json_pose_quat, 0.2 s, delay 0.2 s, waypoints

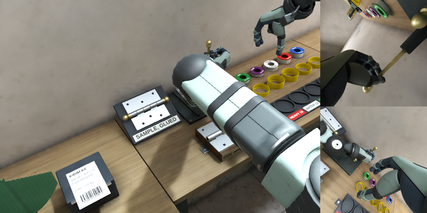R 449 -63 257, 0 0 -100, 100 0 0, 53, tips 13 4 105, 20 68 106, 5 71 105, -9 34 55. L 676 -57 134, 98 -18 -1, 18 98 -1, 2, tips 13 -23 106, 20 -37 99, 5 -38 97, -8 -34 56. Base. Camera -8 477 646, 69 -32 -65, -50 -86 -10
{"right": {"position": [0.449, -0.063, 0.257], "rotation": [0.000, -0.707, -0.707, 0.001], "gripper": 0.053, "thumb": [0.013, 0.004, 0.105], "index": [0.020, 0.068, 0.106], "middle": [0.005, 0.071, 0.105], "ring": [-0.009, 0.034, 0.055]}, "left": {"position": [0.676, -0.057, 0.134], "rotation": [0.702, 0.060, 0.706, -0.066], "gripper": 0.002, "thumb": [0.013, -0.023, 0.106], "index": [0.020, -0.037, 0.099], "middle": [0.005, -0.038, 0.097], "ring": [-0.008, -0.034, 0.056]}, "base": [0.000, 0.000, 0.000]}

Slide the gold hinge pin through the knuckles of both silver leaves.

{"right": {"position": [0.450, -0.064, 0.257], "gripper": 0.032, "thumb": [0.013, 0.017, 0.104], "index": [0.020, 0.060, 0.106], "middle": [0.005, 0.061, 0.105], "ring": [-0.009, 0.033, 0.056]}, "left": {"position": [0.673, -0.055, 0.175], "rotation": [0.700, 0.061, 0.709, -0.061], "gripper": 0.000, "thumb": [0.012, -0.040, 0.101], "index": [0.018, -0.034, 0.097], "middle": [0.004, -0.034, 0.097]}, "base": [0.000, 0.000, 0.001]}
